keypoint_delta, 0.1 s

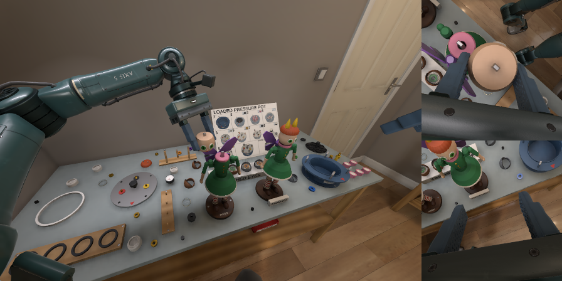R 381 123 243, -7 80 59, 99 0 13, 65. L -19 212 324, 37 86 -33, -68 1 -73, 53. Base. Camera 1285, 0 54 84, 100 0 0

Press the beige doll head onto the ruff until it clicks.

R500500500 L507500502507500507493500493 B500500500
